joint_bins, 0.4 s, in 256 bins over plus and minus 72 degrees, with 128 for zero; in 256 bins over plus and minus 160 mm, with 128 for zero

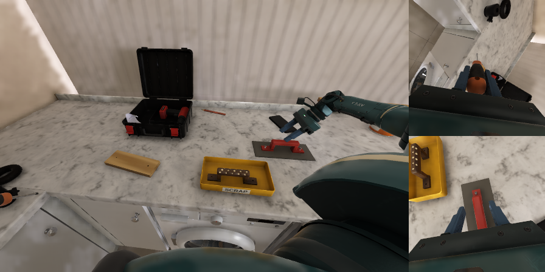R joints 57 87 -73 57 -45 77 -97, 391 -604 103, 33 49 -81, 83 -56 1, 54. L joints 96 78 -84 140 -116 78 149, 420 272 248, 64 0 -77, 76 -10 64, 32. Torso joints 493. Base. Head -28 40. Camera 105 -40 521, 68 -36 -64, -47 -88 0

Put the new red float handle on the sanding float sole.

119 121 124 120 136 121 118 126 128 128 128 128 128 128 128 0 128 128 128 128 128 128
